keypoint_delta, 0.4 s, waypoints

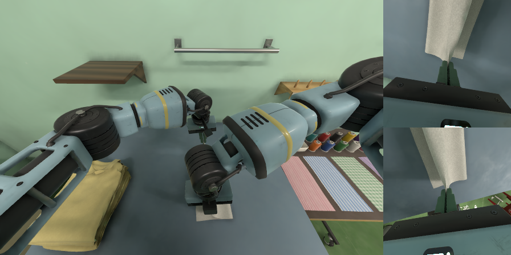R 57 438 121, 15 99 -5, 99 -15 1, 2. L 54 440 389, 14 99 3, -99 14 -1, 2. Base. Head 0 43. Camera 533, 0 68 73, 100 0 0

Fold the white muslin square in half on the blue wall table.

R501500500505500500496501500 L503500501491500498500500498 B500512500 E503502
